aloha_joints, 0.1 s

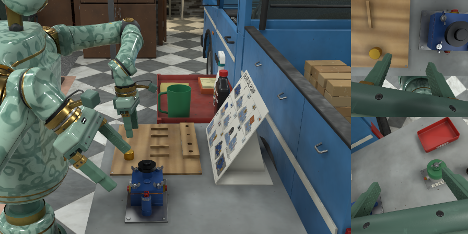R joints -5 61 53 141 120 -127 -98, 352 -430 345, 68 -2 -73, -15 -98 -12, 110. L joints 98 37 -103 132 -130 93 59, 345 109 163, 12 -5 -99, -18 -98 3, 62. Torso joints 379. Base. Camera 438 -1152 763, 3 91 -40, 100 -3 1
[1.717, 0.639, -1.789, 2.307, -2.275, 1.631, 1.024, 0.57, -0.085, 1.066, 0.928, 2.455, 2.102, -2.210, -1.716, 1.00, 0.379, 0.000, 0.000, 0.000]

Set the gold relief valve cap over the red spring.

[1.713, 0.847, -1.827, 2.354, -2.224, 1.670, 1.005, 0.57, -0.086, 1.066, 0.926, 2.457, 2.099, -2.210, -1.714, 1.00, 0.380, 0.000, 0.000, 0.000]
